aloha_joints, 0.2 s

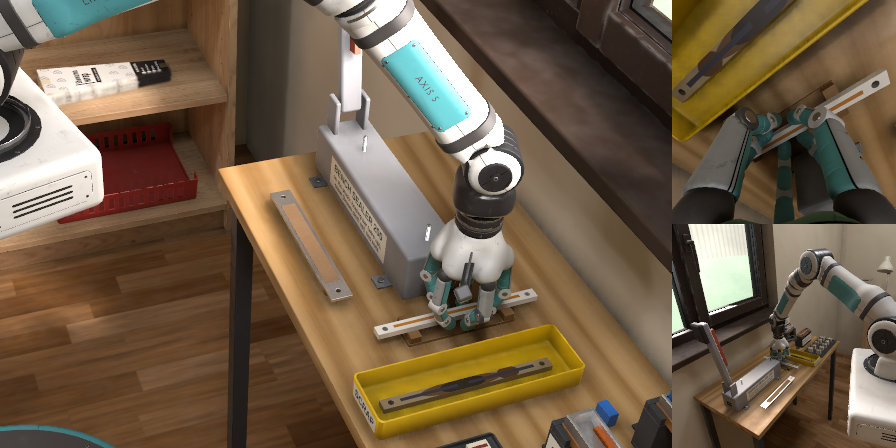R joints 35 55 85 0 40 -111, 550 -349 30, 0 0 -100, 25 97 0, 30, tips 0 -18 147, 20 -8 148, 14 21 148, -14 20 148, -20 -8 148. Torso joints 679. Base. Camera -294 -1063 1051, 50 59 -63, 80 -60 7
[0.619, 0.955, 1.490, 0.001, 0.695, -1.938, 0.19, 0.000, -0.018, 0.147, 0.020, -0.008, 0.148, 0.014, 0.021, 0.148, -0.014, 0.020, 0.148, -0.020, -0.008, 0.148, 0.679, 0.000, 0.000, 0.000]

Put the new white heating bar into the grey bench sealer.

[0.617, 0.953, 1.493, 0.001, 0.693, -1.936, 0.13, 0.000, -0.019, 0.145, 0.016, -0.005, 0.144, 0.010, 0.014, 0.144, -0.010, 0.013, 0.144, -0.015, -0.005, 0.144, 0.679, 0.000, 0.000, 0.000]
